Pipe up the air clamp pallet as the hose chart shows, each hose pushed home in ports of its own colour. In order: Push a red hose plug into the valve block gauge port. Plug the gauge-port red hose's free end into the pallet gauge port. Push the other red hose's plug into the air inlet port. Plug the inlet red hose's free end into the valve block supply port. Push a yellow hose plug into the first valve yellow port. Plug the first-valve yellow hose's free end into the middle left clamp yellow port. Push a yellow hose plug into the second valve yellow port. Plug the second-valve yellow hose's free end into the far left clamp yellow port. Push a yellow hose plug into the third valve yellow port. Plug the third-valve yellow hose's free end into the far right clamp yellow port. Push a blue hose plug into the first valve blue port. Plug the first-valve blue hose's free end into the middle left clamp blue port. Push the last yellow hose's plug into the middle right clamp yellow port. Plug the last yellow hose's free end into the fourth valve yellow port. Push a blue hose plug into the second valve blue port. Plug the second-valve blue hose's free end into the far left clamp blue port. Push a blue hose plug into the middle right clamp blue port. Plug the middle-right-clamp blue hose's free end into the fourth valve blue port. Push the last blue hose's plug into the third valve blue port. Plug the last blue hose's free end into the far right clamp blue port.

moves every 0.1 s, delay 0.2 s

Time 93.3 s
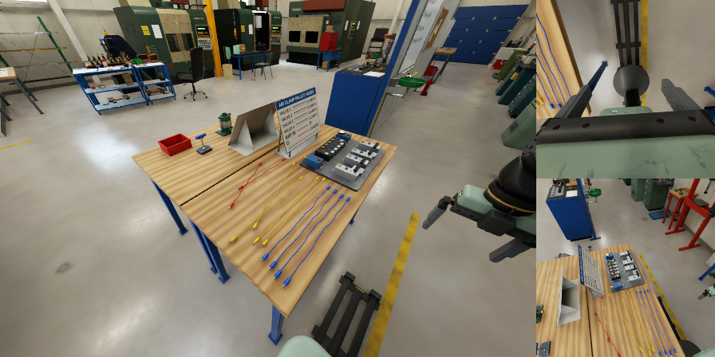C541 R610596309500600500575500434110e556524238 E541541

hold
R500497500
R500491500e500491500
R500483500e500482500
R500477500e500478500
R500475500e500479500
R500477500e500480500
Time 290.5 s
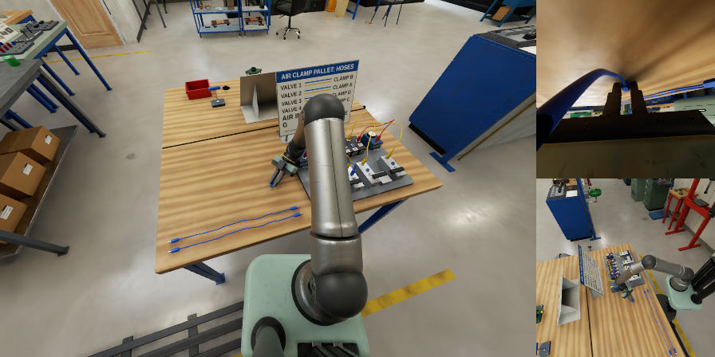C555 R506679369448566445572500431014e534568346 E500555

hold
R500495499501499499500
R502488499502498499500
R506481499503496497500
R510477499505494495500
R513473497507491494500
R518470497510488492500
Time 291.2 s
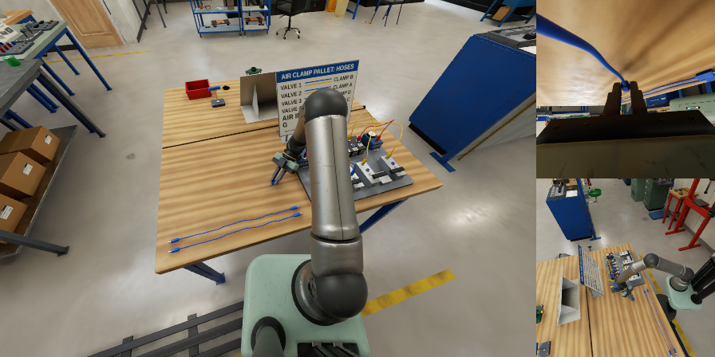C555 R508673368452569446575500434014e534564343 E500555

R521470498512487491500
R522470497513486491500
R523469498514485492500
R522468498515484493500
R523469499515485493500
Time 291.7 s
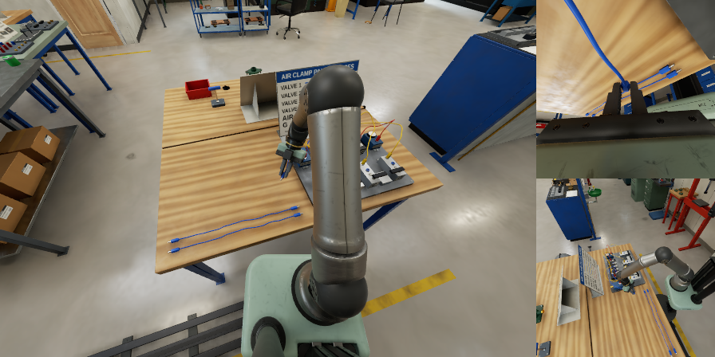C555 R519656367476586455588501453014e530546329 E500555

R522469499515485494500
R522469499516485495500
R523470499516485496500
R524471499516485497500
R525472499516486498500
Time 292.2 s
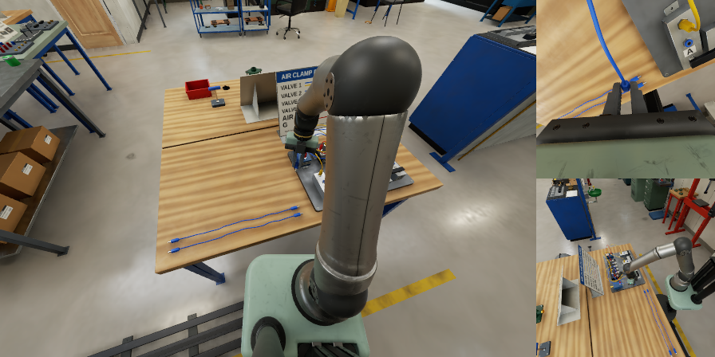C555 R531639366495598479598501481014e532531307 E500555

R527475498516486499500
R529480498516485500500
R529488499517485501500
R529496498517485502500
R528505497516485503500
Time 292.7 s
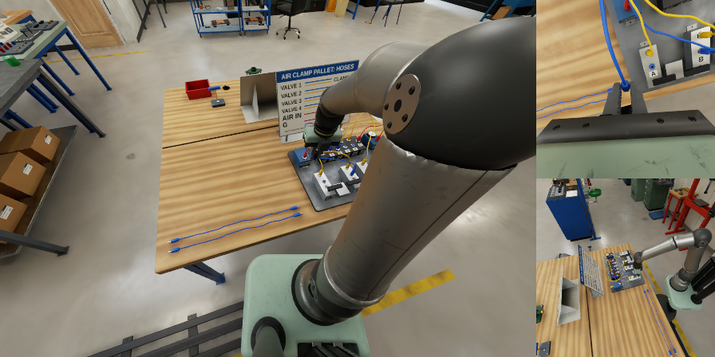C555 R548626366498599513599500513014e540521281 E500555

R526512498516486504500
R521518498515487504500
R516521498513487504500
R512523499512487505500
R509525500512488506500
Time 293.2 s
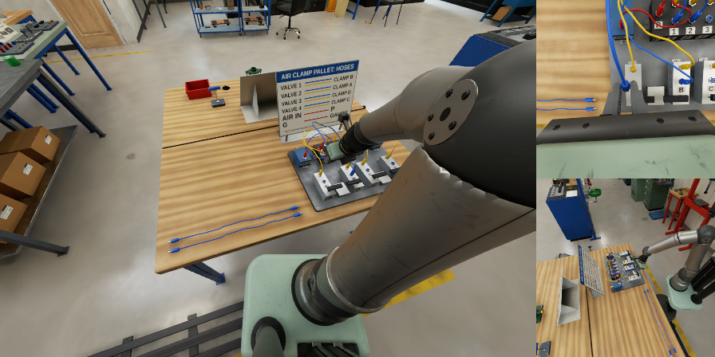C555 R560632364486592537593500536014e543520277 E500555

R506526501512488506500
R503528501511489505500
R502529501510490505500
R501526501508493504500
R501522501505495503500
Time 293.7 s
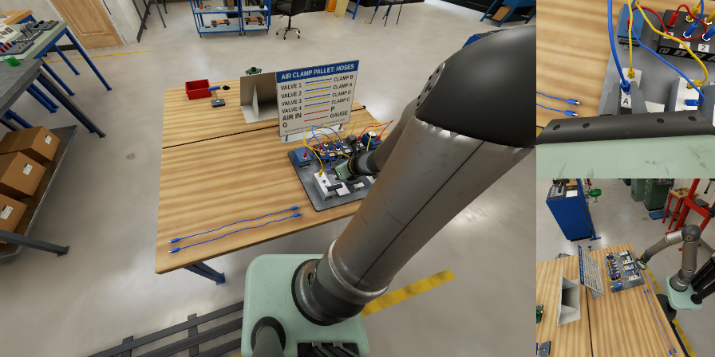C555 R564646364467580550583500555014e551524291 E500555

R500516500
R499511500
R499505499
hold
hold
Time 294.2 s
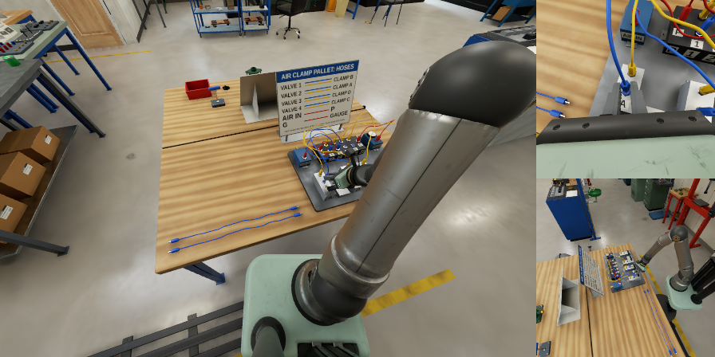C555 R564656365461576552580500560014e559531304 E500555

hold
R500501500
R500503501
R500505501e499504507
R500505500
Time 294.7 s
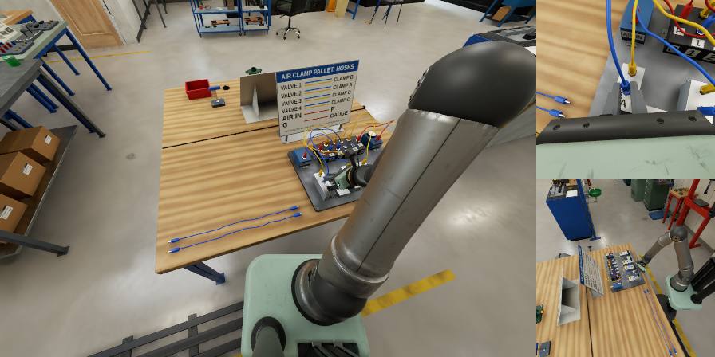C555 R564656364461576552580500560014e559531304 E500555

R499505500
R500505500
R500506500
R500506500
R500507501500500500500
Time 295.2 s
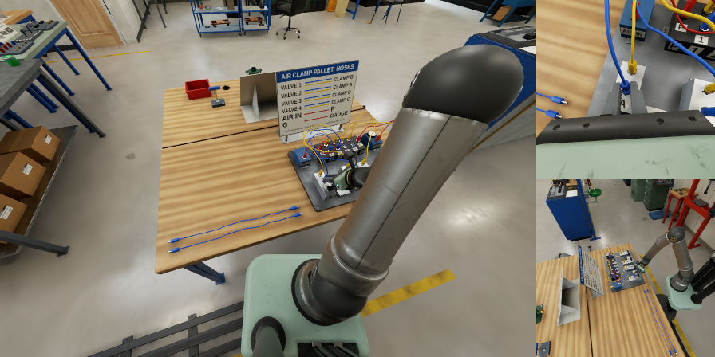C555 R564659365461576552580500560014e559532307 E500555

R500507501
R500507501
R500509501
R500511501
R499512501
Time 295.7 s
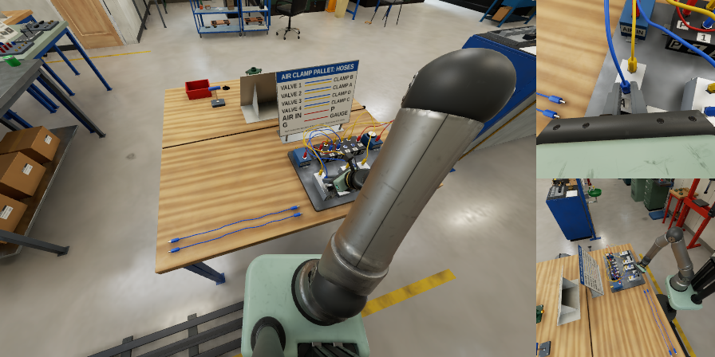C555 R564661365460575553580500560014e561534309 E500555

R500500501500500500500
hold
hold
hold
hold
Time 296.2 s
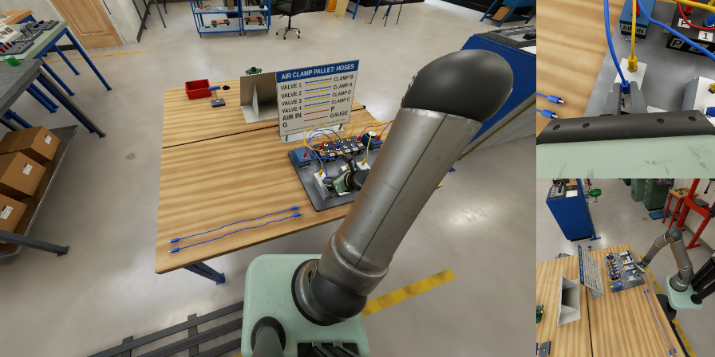C555 R564662365460575553580500561014e561534310 E500555

hold
R500500501500500499510
R500501501499500499500
R500500500
R501496497
R504491494
R506485492
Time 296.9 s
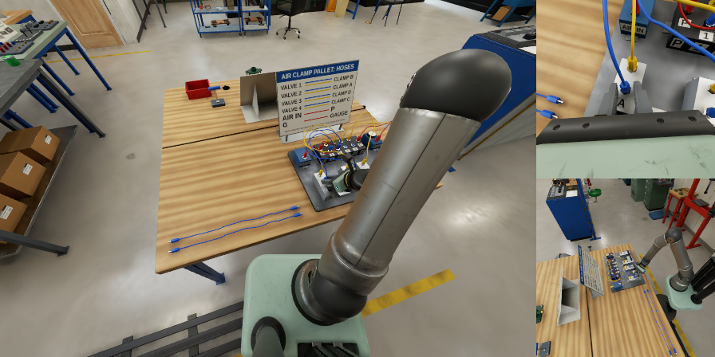C555 R564662365460576552580500561024e561534310 E500555

R506481491498499499500
R505477490496496497500
R504474490494494495500
R501473491491491492500
R498473492489489490500
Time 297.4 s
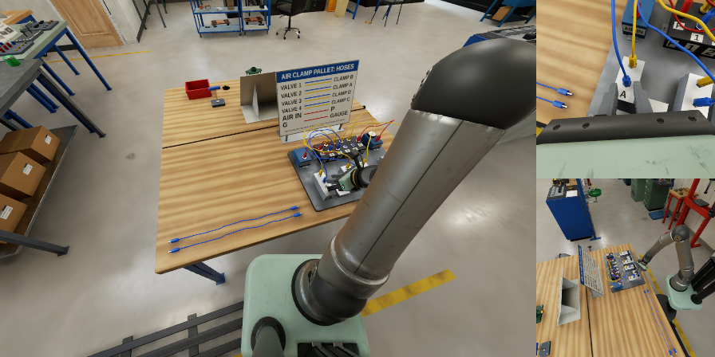C555 R566653360461578549578500563024e557529300 E500555

R495473493488488488500
R492474492487487486500
R488476491488487485500
R485479490488487485500
R483483489489486485500
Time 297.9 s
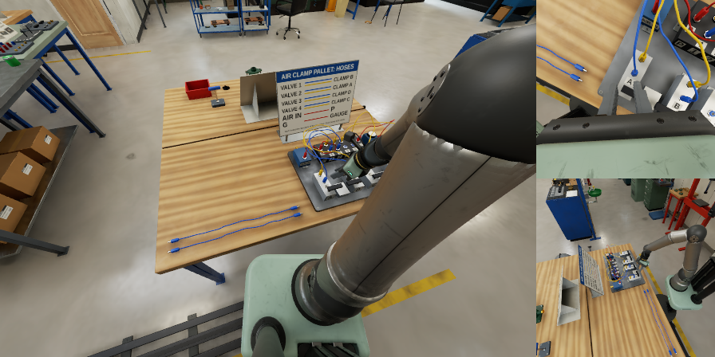C555 R565638356471592525563499577024e547522285 E500555

R482487489490486484500
R481494489491487483500
R481501489492487483500
R481509490493487483500
R482515491494486482500
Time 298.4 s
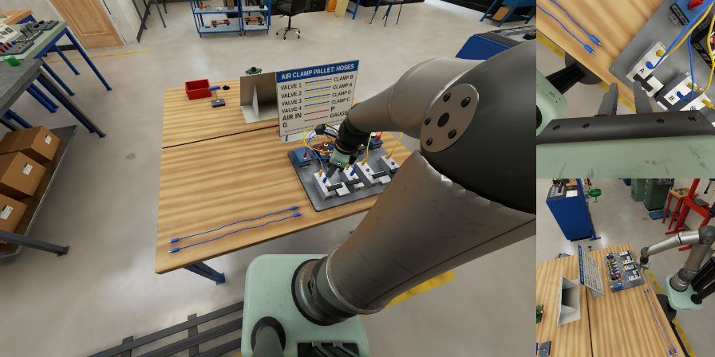C555 R556630350497600502542499591024e542520276 E500555

R483520491495486482500
R484522492496487482500
R485523493497487482500
R486523494498487481500
R487524495499487481500
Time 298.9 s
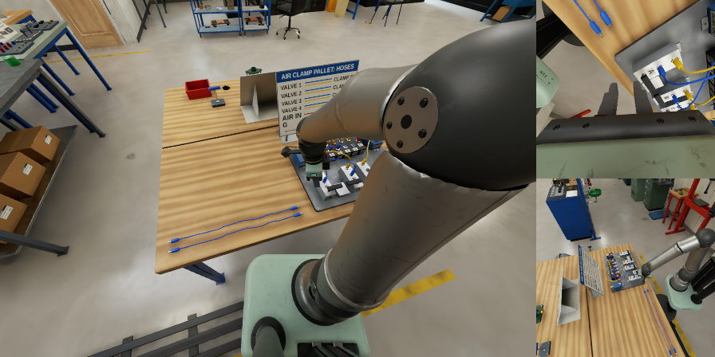C555 R546638344532595495517499599024e536521282 E500555

R488524496499487482500
R488524496500487482500
R487523496502487481500
R487523496503487482500
R488524498503488484500
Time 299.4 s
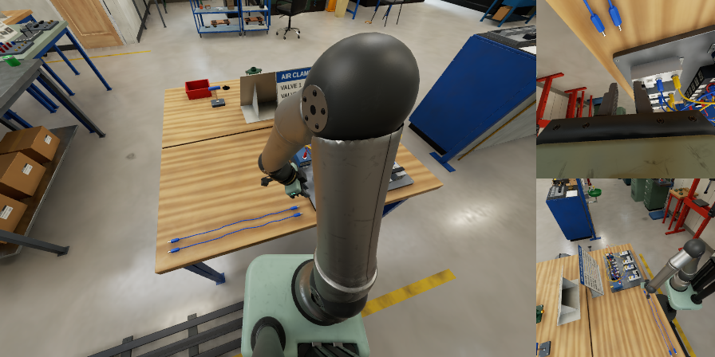C555 R539651342563577505492500600024e521528297 E500555

R490523498503490487500
R492521498503492490500
R495517499502495493500
R497514500501497496500e479517506
R499509500
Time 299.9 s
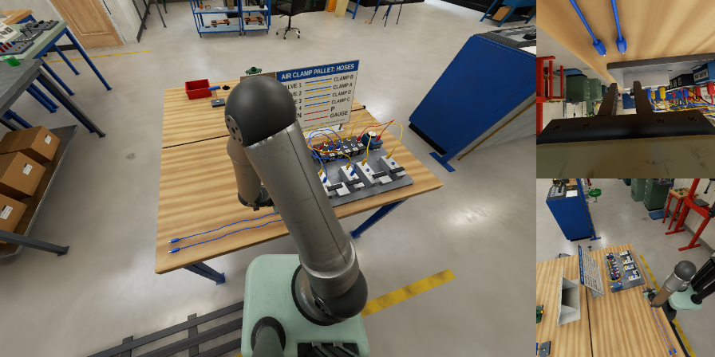C555 R533664340579556524471499596024e498543309 E500555

R500504499
hold
hold
R499506499500502500500
R499514499500503500500
